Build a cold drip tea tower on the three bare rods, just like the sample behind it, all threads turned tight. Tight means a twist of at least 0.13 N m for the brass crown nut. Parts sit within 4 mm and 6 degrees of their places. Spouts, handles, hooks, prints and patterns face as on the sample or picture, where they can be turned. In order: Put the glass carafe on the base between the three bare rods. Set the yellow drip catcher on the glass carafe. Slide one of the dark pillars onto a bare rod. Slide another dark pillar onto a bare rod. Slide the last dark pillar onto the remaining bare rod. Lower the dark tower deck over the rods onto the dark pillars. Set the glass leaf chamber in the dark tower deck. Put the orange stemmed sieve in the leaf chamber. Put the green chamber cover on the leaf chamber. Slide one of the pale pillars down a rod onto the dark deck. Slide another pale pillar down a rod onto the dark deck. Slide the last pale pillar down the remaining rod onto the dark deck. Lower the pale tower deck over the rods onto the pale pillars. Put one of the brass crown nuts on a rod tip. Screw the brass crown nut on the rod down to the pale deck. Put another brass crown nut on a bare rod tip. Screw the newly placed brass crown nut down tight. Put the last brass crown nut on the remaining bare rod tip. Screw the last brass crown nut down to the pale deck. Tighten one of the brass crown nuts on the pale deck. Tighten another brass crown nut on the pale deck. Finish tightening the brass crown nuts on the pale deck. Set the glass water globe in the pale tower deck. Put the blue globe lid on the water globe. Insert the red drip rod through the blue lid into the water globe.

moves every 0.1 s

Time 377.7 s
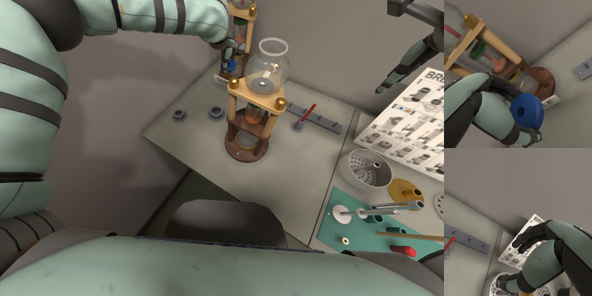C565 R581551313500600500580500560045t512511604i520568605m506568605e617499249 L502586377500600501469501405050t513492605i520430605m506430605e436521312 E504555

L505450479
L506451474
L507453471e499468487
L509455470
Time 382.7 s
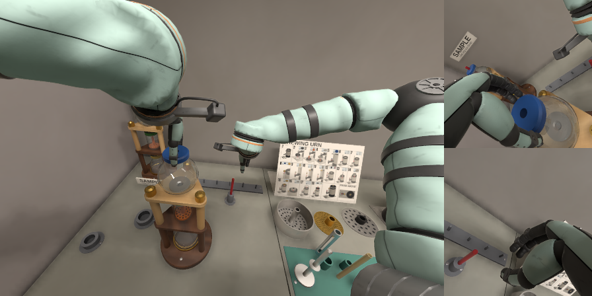C534 R522586351501600499537500593025t513521604i520558605m506559605e581513310 L476544315496600500518500402061t512498604i520425605m506424606e424489245 E475526

R484534521501497501500t502523492i499489497m499490496 L495482501500502500500t500505500i500494500
R486530518501498501500t500503500i500499500m500498500 L489483505500504500500
R490523511t501512496i499493498m500492498 L479487512500506499500
R495516504501499500500t499487504i501505502m500504503 L470493518499508499500
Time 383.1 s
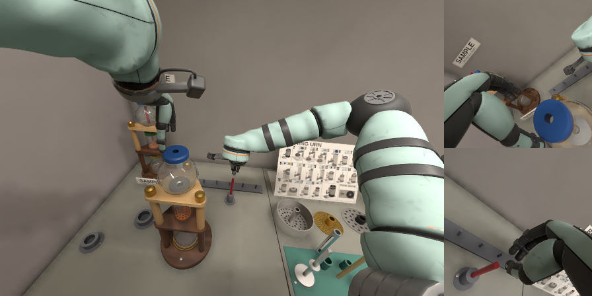C534 R517598358500600500535500594008t513532602i520553604m505553604e573520317 L471539319496600499512500401069t512502604i520420605m506420605e419491245 E475526

R498507501 L462498524499511499500
Rm500505502 L459500528499513499500
L458502529500513499500
L459504529501513499500
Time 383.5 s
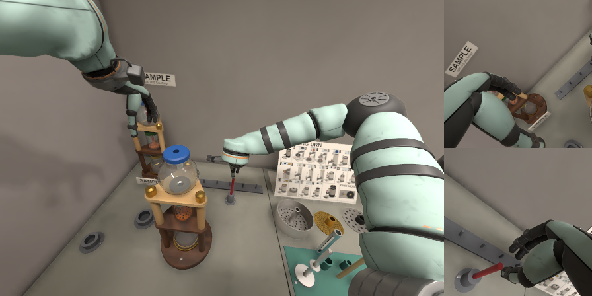C534 R517600358500600500534500594021t513522604i520557605m505557606e573521317 L451539333498600498491498400069t512502604i520420605m506420605e408502249 E475526

L460506527501513499500
L463507523502512499500
R500499498 L472506516502509499500
L482504509501505500500
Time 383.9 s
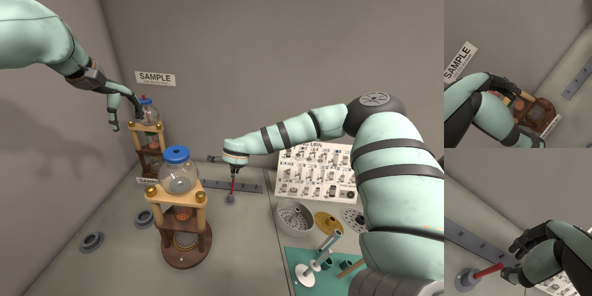C534 R517601358500600500534500594022t513522604i520557605m505557606e573521317 L437543342500600500476500403069t512502604i520420605m506420605e402514254 E475526

L491501503
L498499500501501500500
hold
hold
